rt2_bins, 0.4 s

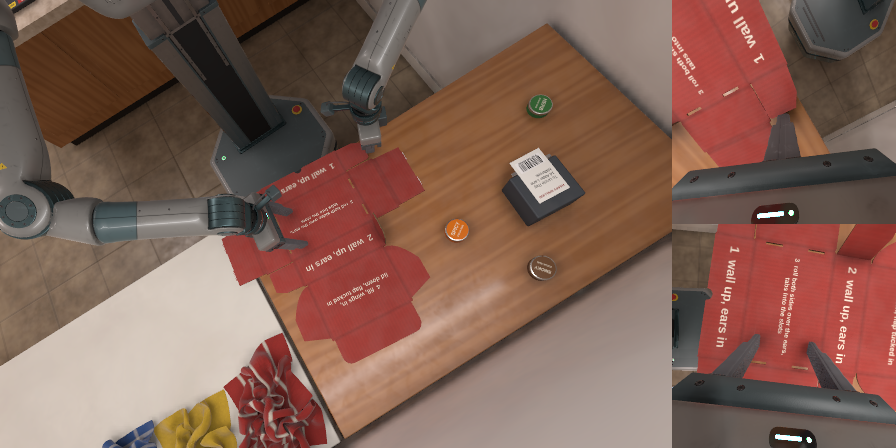R 606 -51 18, 4 30 -95, 99 -12 0, 88. L 535 234 17, -1 -2 -100, -91 42 0, 0. Base. Camera 950 29 922, -31 2 -95, 54 83 -16

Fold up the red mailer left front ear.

0 128 128 128 128 128 128 80 127 120 148 106 130 127 255 128 128 128
